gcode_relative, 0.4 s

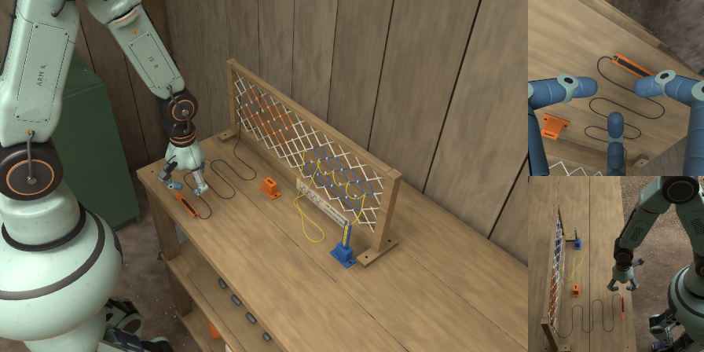R 302 -38 926, 0 -1 -100, 1 100 -1, 40, tips 0 -28 134, 24 14 134, -24 13 133. Base. Camera -58 -831 1742, 44 59 -68, 80 -60 -1

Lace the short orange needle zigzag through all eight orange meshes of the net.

G91 G1 X-0.2 Y-1.8 Z-66.6 A0.0 B0.0 C0.0 S31.7
M100 (thumb) 0.0 -2.6 2.1
M100 (index) -7.2 -3.9 -3.7
M100 (middle) 6.7 -3.8 -2.7
